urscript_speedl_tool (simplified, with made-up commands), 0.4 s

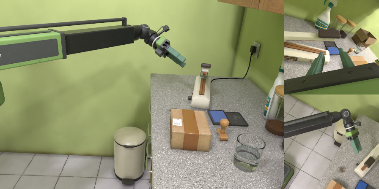R 200 311 1077, 72 42 -55, -19 -64 -74, 44. Camera 940, 2 41 91, 100 -4 0

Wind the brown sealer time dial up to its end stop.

speedl(in_tool([-0.065, -0.064, 0.042, 0.00, 0.00, 0.00]), a=5)
rq_move(153)
